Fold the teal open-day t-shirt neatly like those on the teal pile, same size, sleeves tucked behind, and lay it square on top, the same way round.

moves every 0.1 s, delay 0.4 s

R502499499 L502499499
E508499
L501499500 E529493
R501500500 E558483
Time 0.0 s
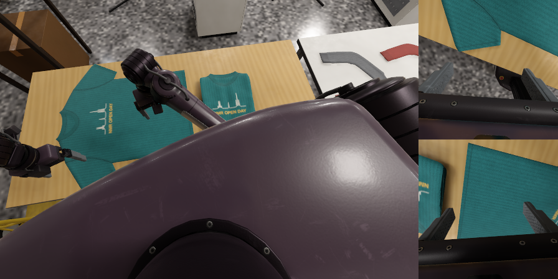C572 R460639321500600500411500454110e532617275 L380645269500600500589500546110e377548201 E472572

E590473
E618464
E638458
E649454
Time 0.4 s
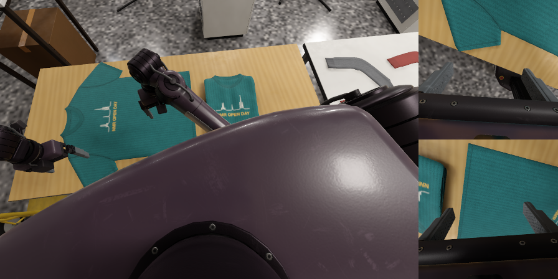C572 R466639323500600500408500460110e535617273 L382646277500600500592500540110e375548209 E476571

E650454
E640457
E621464
E593472
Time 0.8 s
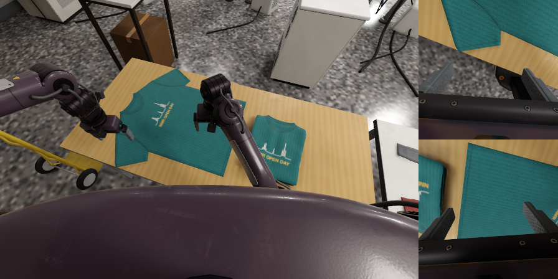C563 R515642327500600500401500510110e550620249 L419648328500600500599500490110e380551272 E506562

E559482
hold
hold
hold
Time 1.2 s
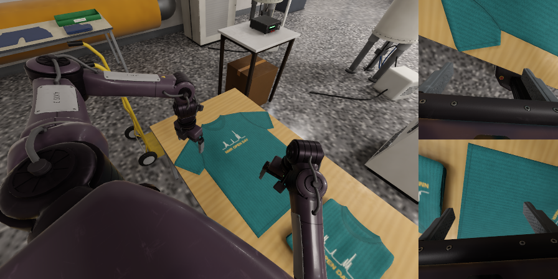C552 R567646300500600500423500564110e553624217 L489652355500600500577500436110e425555331 E540551

hold
hold
hold
hold
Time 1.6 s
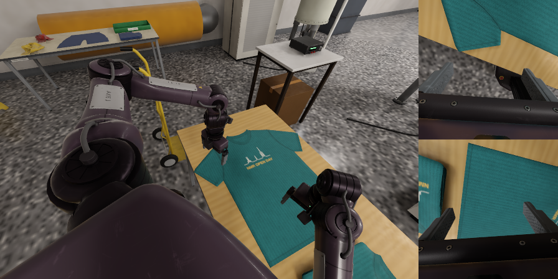C550 R577647290500600500434500575110e551625209 L508653355500600500566500425110e441556341 E549549

B500502499
B501508496
B502515493
B503522489
B504529486
B505535484
B506540481
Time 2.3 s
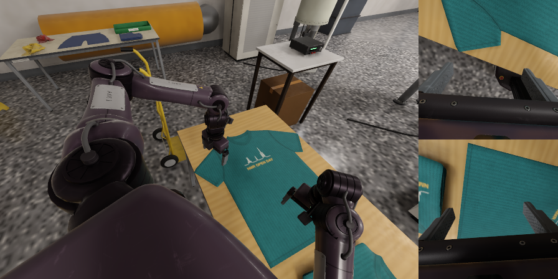C549 R577647290500600500434500575110e550625210 L508653356500600500566500425110e441556342 E549549

B507544479
B507548477
B507551475
B508553474
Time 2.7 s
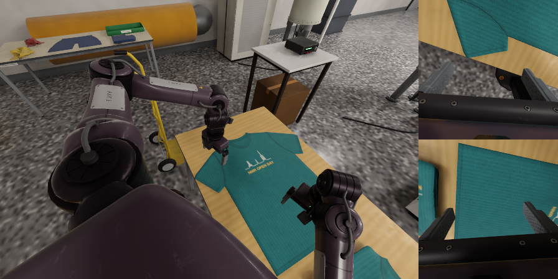C549 R577647290500600500434500575110e550625210 L508653356500600500566500425110e441556342 E549549

B508554473
B508555473
B508554474
B509553475
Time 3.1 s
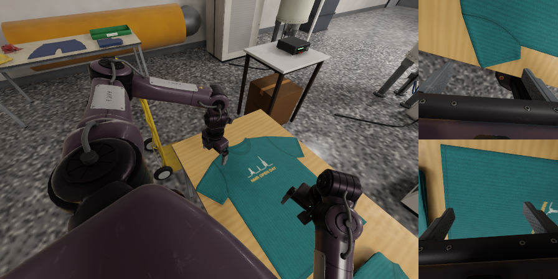C550 R577647290500600500434500575110e551625209 L508653355500600500566500425110e441556341 E549549

B508551476
B507548477
B506543479
B506538481
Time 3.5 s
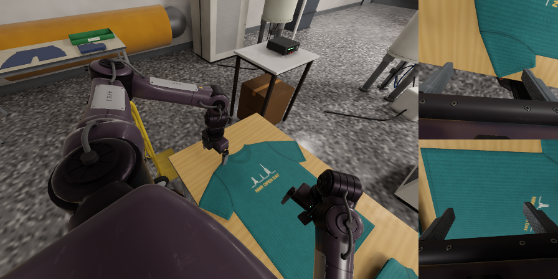C550 R577647289500600500434500575110e551625209 L508653355500600500566500425110e441556341 E549549

B505532484
B504526487
B502520490
B501514493
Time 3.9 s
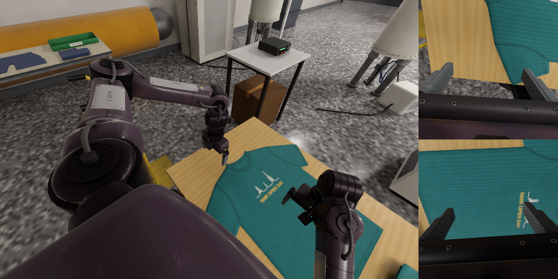C550 R577647289500600500434500575110e551625208 L508653355500600500566500425110e442556340 E549549

hold
hold
hold
hold
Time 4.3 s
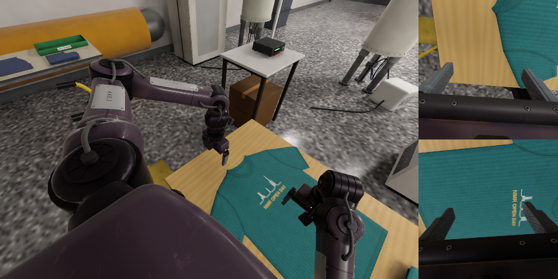C550 R578647289500600500434500575110e551625208 L508653354500600500566500425110e442556340 E549549

hold
hold
hold
hold
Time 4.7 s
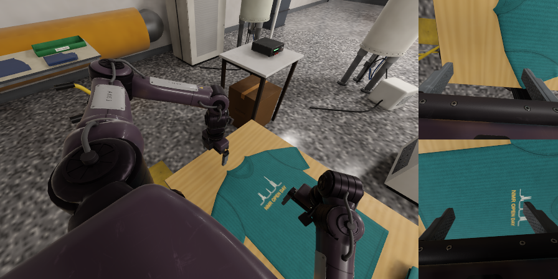C550 R577647289500600500434500575110e551625209 L508653355500600500566500425110e441556341 E549549

hold
hold
hold
E489502
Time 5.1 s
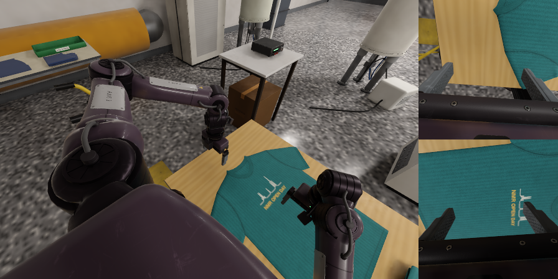C550 R577647289500600500434500575110e551625209 L508653355500600500566500425110e441556341 E549549

E463504
E430508
E399512
E379514
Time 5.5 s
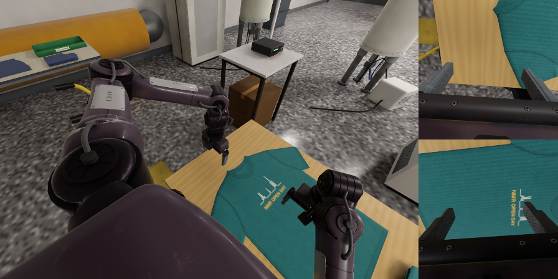C550 R577647289500600500434500575110e551625209 L508653355500600500566500425110e441556341 E549549

L500499498 E373515
E384514
E410511
E445506
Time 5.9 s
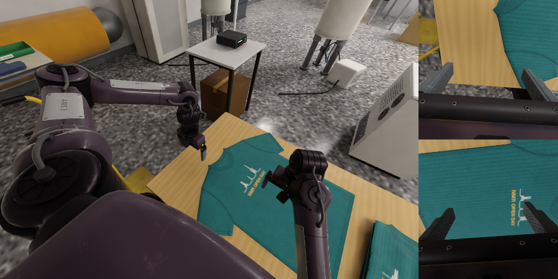C551 R560646306500600500417500557110e554624221 L476653353500600500583500444110e415556323 E535550

hold
hold
hold
hold
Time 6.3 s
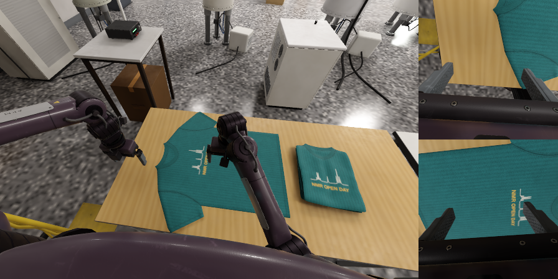C555 R514645325500600500400500509110e550623248 L418651325500600500600500491110e380554268 E505554

hold
hold
hold
R501499501502499500500
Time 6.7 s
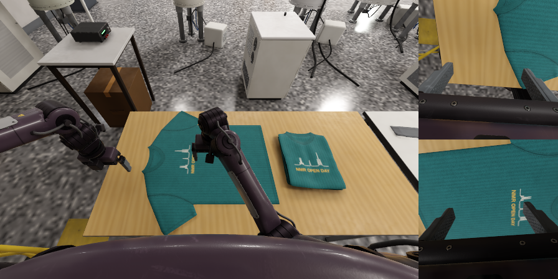C555 R505645325500600500400500500110e548623252 L410651316500600500600500500110e376554257 E500554

R500497508505496498500
R499495517510493497500
R497493526515489496500
R495491532520485494500
R492489536523480492500
R489488538525476491500
R487489537525472491500
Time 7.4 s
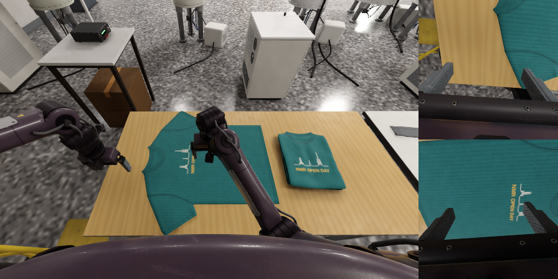C555 R504644330503600508400503494110e550623255 L410651317500600500600500500110e376554257 E500554

R486493532523468490500
R489501526520466488500e536475530
R496511519515465486500e539470530
R508523511509464485500e541466525
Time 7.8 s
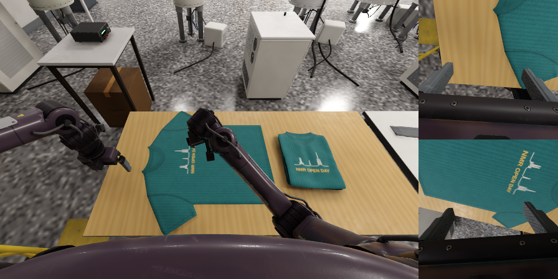C555 R500640345507591542407521469110e561619265 L410651316500600500600500500110e376554257 E500554

R523533503502466484500e542463520
R542541495496469483500e541460515
R560544489490474483500e540459510
R576542483485480484500e537459505
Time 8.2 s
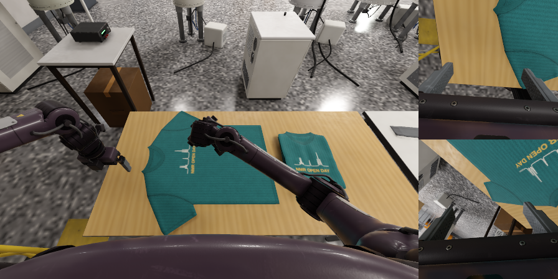C555 R495640358494574567438550439110e577608278 L410651316500600500600500500110e376554257 E500554

R587537477481486486500e534460500
R592530471479491488500e531462496
R591521466478496490500e527467492
R584512463479500492500e523472490
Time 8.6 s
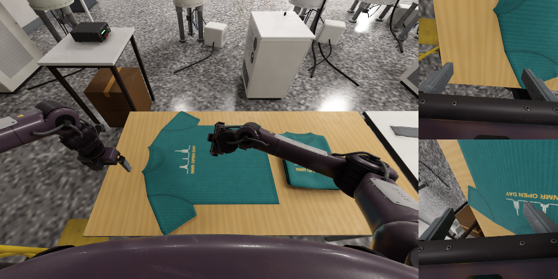C555 R512658357483580558486556419110e596591284 L410651316500600500600500500110e376554257 E500554

R573505462481503495500e518477490
R561501464483504496500e514480491
R547499470486504498500e510485493
R532498477490504499500e507490494
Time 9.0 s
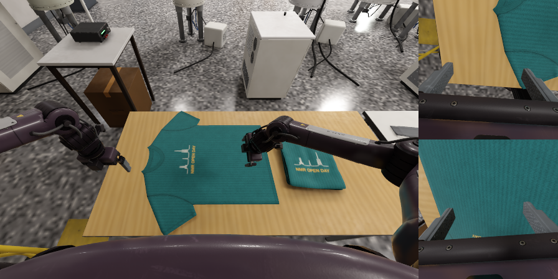C555 R550671345493595530507530405110e610575282 L409651316500600500600500500110e376554256 E500554

R519498485494503499500e502495499
R508499493497501499500
R502499497
hold
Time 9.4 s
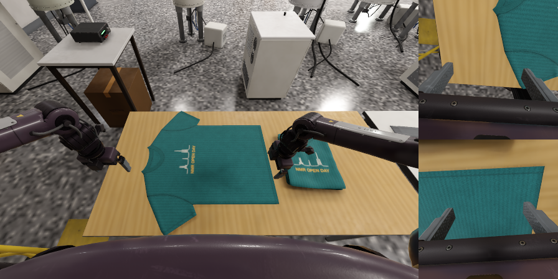C555 R577672331499600506503506400110e618566277 L409651316500600500600500500110e376554257 E500554

hold
hold
hold
hold
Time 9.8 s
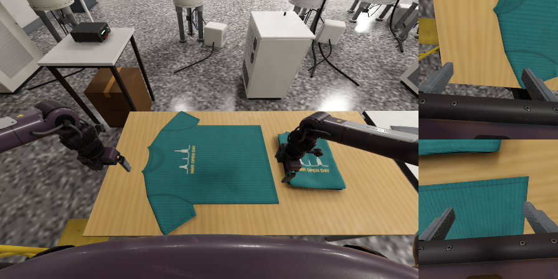C555 R582672327500600500501500400110e619564275 L409651316500600500600500500110e376554257 E500554

R500499498
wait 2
R501502499500500500494 L502504500500504500494
R501505499500500500488 L503508500500507500488
R500507499 L504511501500509500500
R500507499500500500488 L504512501500511500482
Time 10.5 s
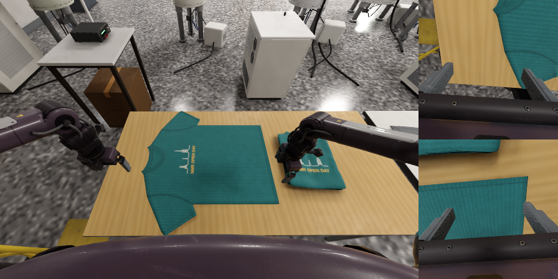C555 R582672327500600500501500400110e619564275 L409651316500600500600500500110e376554257 E500554

R500508499 L504513501500512500500
R500509499500500500494 L505514501500513500494
R500509499 L506516501501514500500
R500510499501500500494 L506517502501515500494
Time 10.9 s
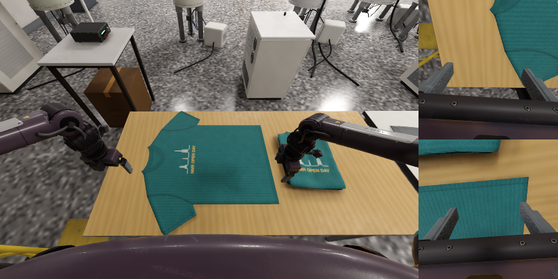C555 R582674327500600500501500400098e619565276 L410654317500600500600500491103e376555259 E500554

R501511499 L506518502500516500500
R501511498500500500494 L506518502500517500494
R500512499 L507519503500517500500
R500512499500500500494 L507520503500517500494
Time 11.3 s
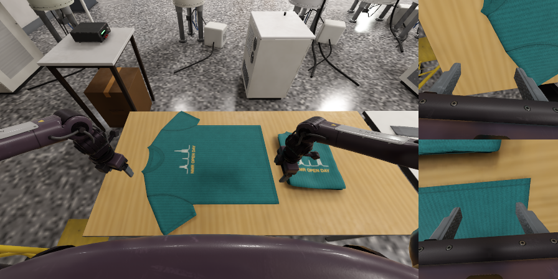C555 R582678327500600499501499400087e617567277 L412661318500600500596500471086e378557262 E500554

R500512498 L507521503501518500500e510504516
R500512499500500500494 L507521502501518500494e511505516
R500513499 L507520503501518500500
R500513499501500500494 L507521502500519500494
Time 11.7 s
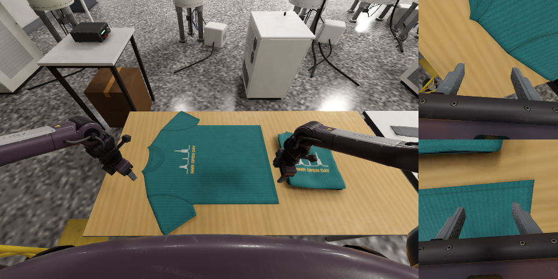C555 R582683327500600500501500400075e616569278 L415670320500600499585500448074e381560267 E500554

R500512499 L507520503500518500500
R500512499500500500494 L507519502500517500494
R500512499 L506519502501517500500
R500511499 L506519503501517500500
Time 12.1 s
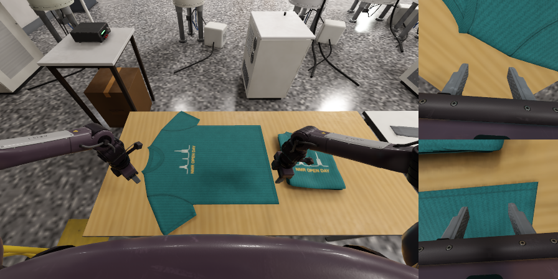C555 R582689327500600499501499400063e614572279 L418680321500600500568500427062e385563273 E500554

R500510498 L506518502500516500500
R500510499 L506517502500515500500
R500510499 L505516502501514500500
R500509499 L505515501501514500500
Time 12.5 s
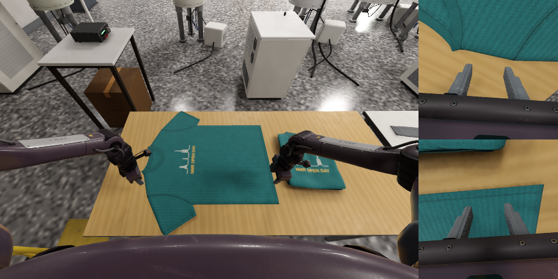C555 R582695327500600500501500400051e612575280 L421689323500600500545500411050e390567278 E500554

R500508499 L505513502500513500500
R500507499 L504512502500511500500e511511506
R500506498 L503511500500509500500e509510504
R500505498 L503508500500508500500e508509503
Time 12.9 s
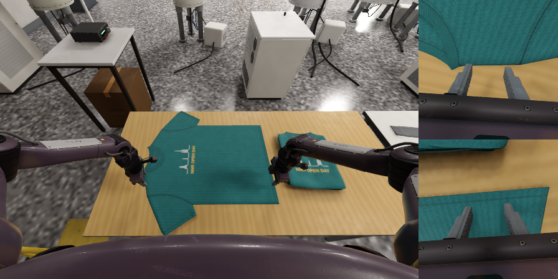C555 R582700327500600500501500400051e609578280 L423697324500600500523500403050e395571283 E500554

L502504500501505500500e506505503
R500500499
hold
hold
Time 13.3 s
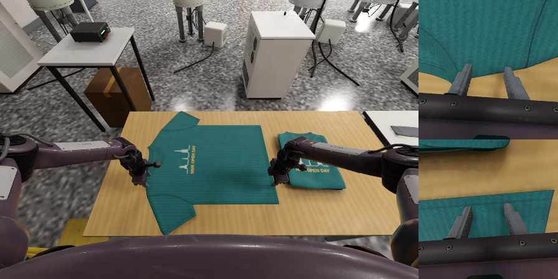C555 R582703327500600500501500400051e608580281 L425703325500600500505500400050e399575285 E500554

hold
hold
hold
L500499498
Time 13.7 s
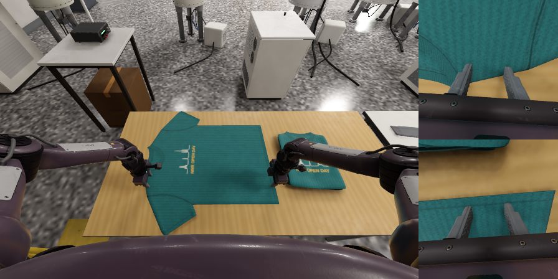C555 R582704327500600500501500400051e607581281 L426704325500600500501500400050e400576285 E500554

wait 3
R500501499 L499501499
R500504499 L499504499
R500505499 L500505499
R500503499 L501504499
R500502499 L500503499
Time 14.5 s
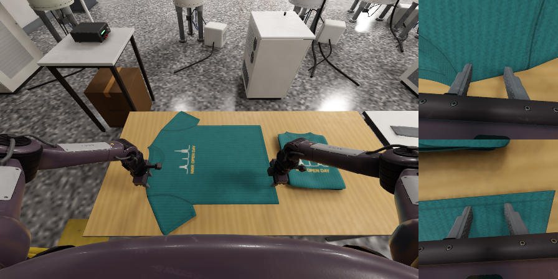C555 R582704327500600500501500400051e607581281 L426704325500600500501500400050e400576285 E500554

R500502498 L500504498
L500504499
R499500499 L500503499
R499500499 L500502499500500500500
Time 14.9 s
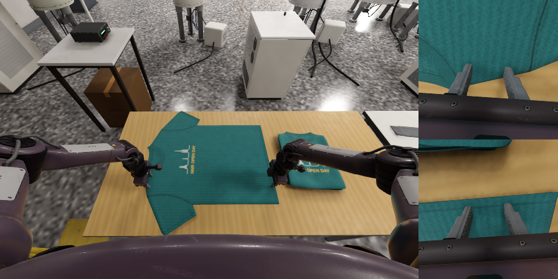C555 R582706327500600500501500400051e606582281 L426706325500600500501500400050e401577285 E500554

R500501499 L500502499
L500502499
R500500499 L500502499
R500500499
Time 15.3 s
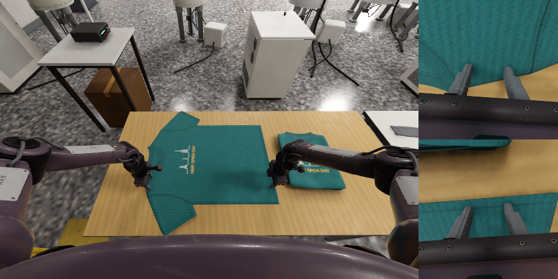C555 R582707327500600500501500400051e606582281 L426708325500600500501500400050e402579285 E500554

hold
R500500500
L500502499
hold
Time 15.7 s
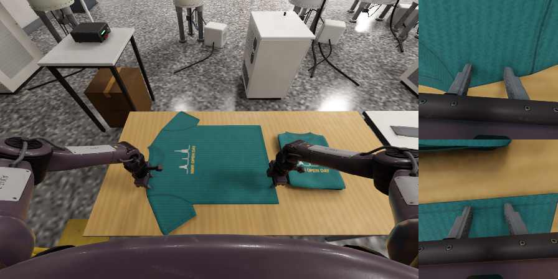C555 R582708327500600500501500400051e606583282 L426709326500600500501500400050e402579286 E500554

hold
R499501499
R499502499
hold
R500501499
R500502499
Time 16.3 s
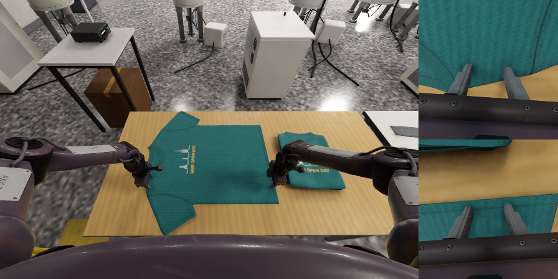C555 R582708327500600500501500400051e605583282 L426709326500600500501500400050e402579286 E500554

hold
hold
hold
hold
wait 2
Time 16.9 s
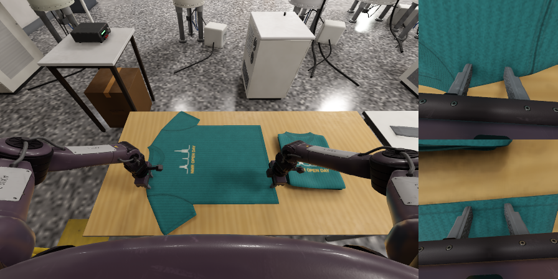C555 R582709327500600500501500400051e605584282 L426709326500600500501500400050e402579286 E500554

hold
R500502499500500500493 L500502499500500500494
hold
R500501499
R500501499500500500490
R500502499
R500502499500500500509
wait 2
R500501499
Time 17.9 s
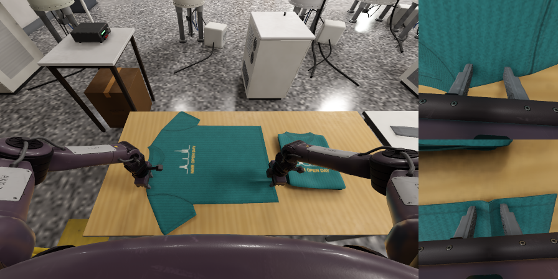C555 R582709327500600500501500400037e605584282 L426709326500600500501500400044e402579286 E500554

L499502498500500500503
R500502498500500500495 L499502498500500500497
hold
R500501498
hold
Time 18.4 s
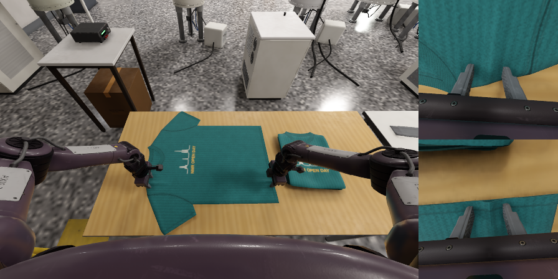C555 R582709328500600500501500400046e605584282 L426709326500600500501500400044e402579286 E500554

R500502498
hold
R500502498500500500496 L499502498499500500495
hold
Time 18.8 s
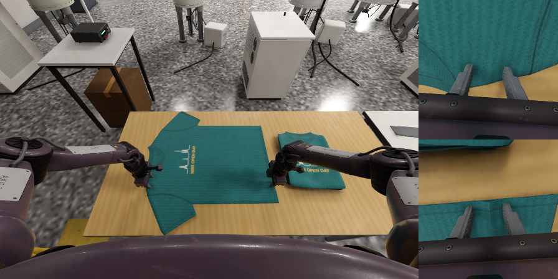C555 R582709328500600500501500400046e605584282 L426709326500600501501501400043e402579286 E500554

hold
hold
R500501499500500500496 L500502498500500501496
hold
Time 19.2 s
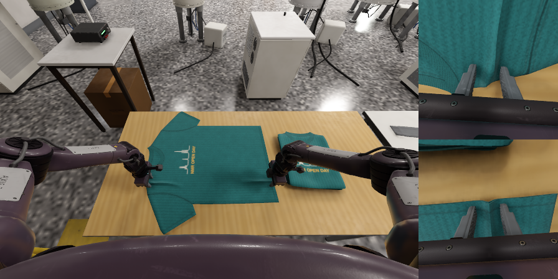C555 R582709327500600500501500400037e605584282 L426709326500600500501500400037e402579286 E500554

R500502498
L499502497
R500502498500500500495 L499501497500500500496
hold
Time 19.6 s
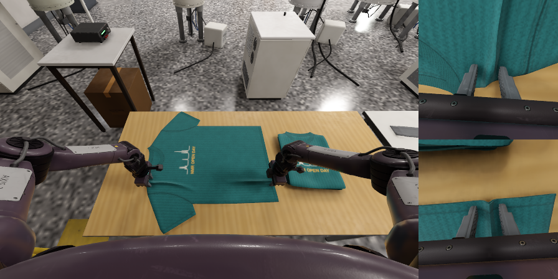C555 R582709327500600500501500400033e605584282 L426709326500600500501500400033e403579286 E500554

L499502498
hold
R500502498500500500496 L499502498499500500495
hold
hold
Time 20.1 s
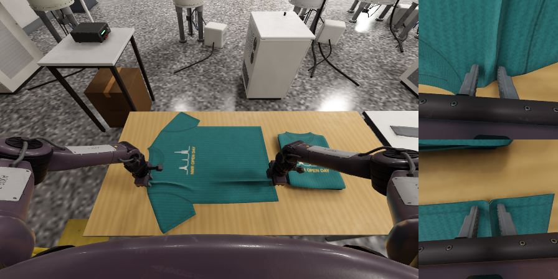C555 R582709327500600500501500400029e605584282 L426709326500600501501501400029e402579286 E500554

hold
R500502499500500500496 L499502498500499500497
hold
hold
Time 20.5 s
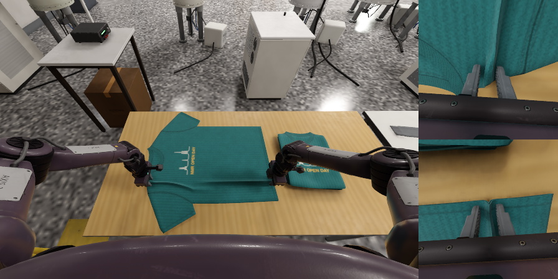C555 R582709327500600500501500400025e605584282 L426709326500600500500500400025e403579286 E500554

hold
R500501498500500500496 L499502497500500500495
R500502498
hold
hold
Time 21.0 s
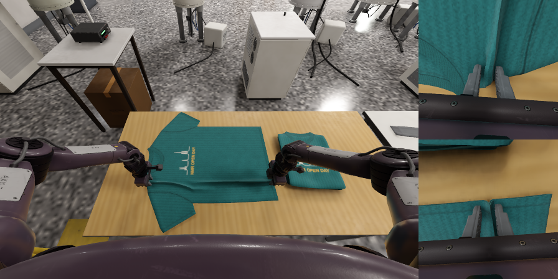C555 R582709328500600500501500400021e605584282 L426709326500600500501500400022e402579286 E500554

R500502498500500500495 L499502497499500501496
hold
hold
hold
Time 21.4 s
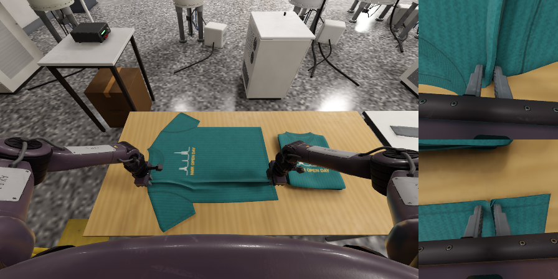C555 R582709327500600500501500400018e605584282 L426709326501600501501501400017e402579286 E500554

R500502498499500500496 L499502498500500500496
hold
hold
L499503498
R500503499500500500497 L499502498499500500497
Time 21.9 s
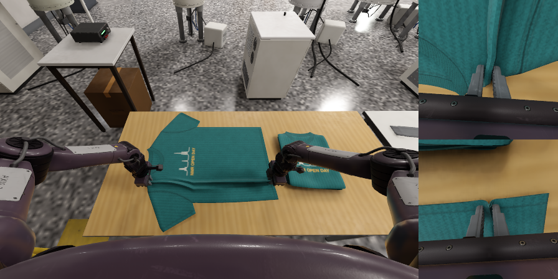C555 R582709327500600500501500400013e605584282 L426709326500600500501500400014e402579286 E500554

hold
R500502499500500500503
hold
R500502499500500500495 L499503498
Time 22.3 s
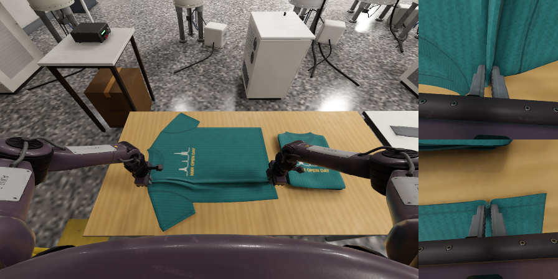C555 R582709328500600500501500400005e605584282 L426709326500600500501500400005e402579286 E500554

hold
L499502498
hold
hold
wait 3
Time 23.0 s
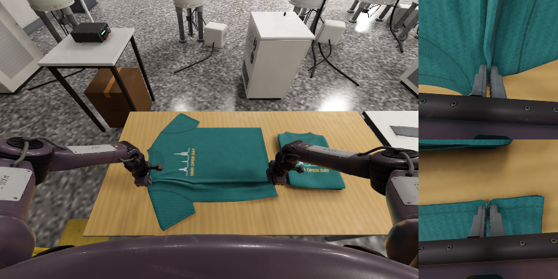C555 R582709328500600500501500400006e605584282 L426709326500600500501500400005e403579286 E500554

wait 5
R500503498
hold
R500502498
hold
L499503498
hold
L499502498
hold
hold
R500503498
hold
R500502498
hold
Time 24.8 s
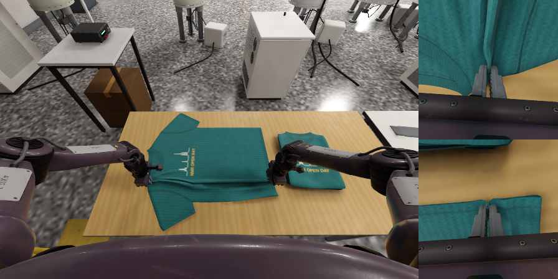C555 R582709328500600500501500400004e605584282 L426709326500600500501500400005e403579286 E500554

hold
hold
hold
hold
R500503498
hold
hold
R500502498 L499503498
hold
L499502498
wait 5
R500503498
hold
hold
R500502498
L499503498
hold
L499502498
hold
R500503498
hold
R500502498
hold
hold
R501498499 L499498499501500501500
R501494500501499500500 L499494499
